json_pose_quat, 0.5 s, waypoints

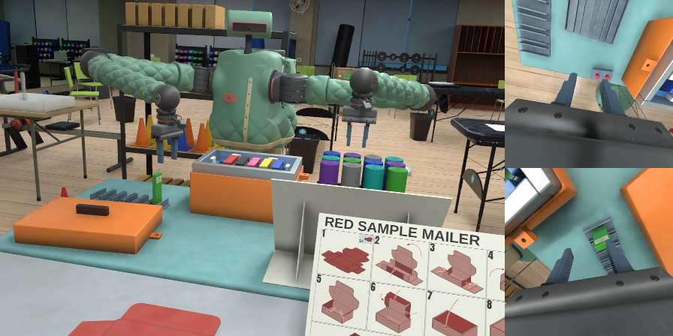R 771 -10 187, -1 0 -100, 98 -21 -1, 57. L 561 600 272, 0 0 -100, 13 -99 0, 40. Camera 2077 763 586, -91 -32 -27, -34 94 5
{"right": {"position": [0.771, -0.010, 0.187], "rotation": [0.003, -0.778, -0.629, 0.001], "gripper": 0.057}, "left": {"position": [0.561, 0.600, 0.272], "rotation": [0.001, -0.998, -0.065, -0.001], "gripper": 0.040}}

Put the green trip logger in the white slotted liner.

{"right": {"position": [0.791, -0.040, 0.164], "rotation": [0.003, -0.698, -0.716, -0.001]}}
